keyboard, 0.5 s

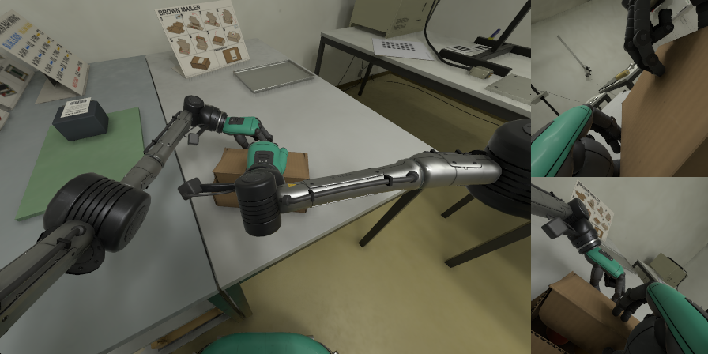R -12 343 308, 3 91 40, 6 -40 91, 41, tips 15 16 124, 24 73 125, 6 73 125, -10 41 60, -22 40 54. L -8 403 442, 50 87 -5, -86 50 6, 10, tips 15 -34 124, 24 -59 125, 6 -59 125, -10 -40 66, -21 -39 60. Base. Head 0 34. Camera 1173, 0 76 65, 100 0 0

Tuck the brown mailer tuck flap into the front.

R> a1 f3 s8 k5 j1 z40 thumb -1 -27 1 index 0 23 0 middle 0 25 2 ring 0 -2 4 little 1 -2 4
